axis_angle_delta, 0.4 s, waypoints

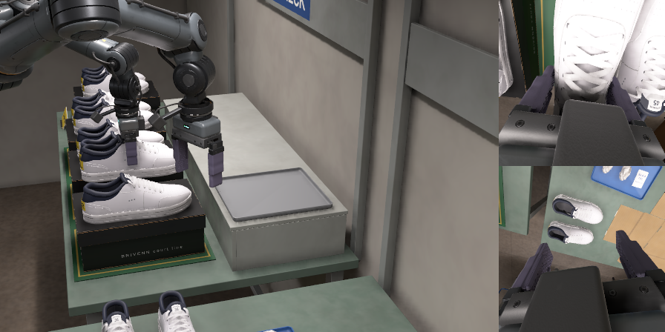R 331 -489 434, 0 0 -100, 0 -100 0, 94. L 530 38 251, 0 0 -100, -50 -87 0, 74. Base. Camera -466 -1415 1004, 65 64 -42, 70 -72 0

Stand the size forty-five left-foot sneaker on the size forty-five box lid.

right position: 0.0 0.0 0.0
left position: -1.5 -0.2 -5.6; rotation: -0.24 0.00 0.97 1.4; gripper: 6.3
base: 0.0 0.0 0.0
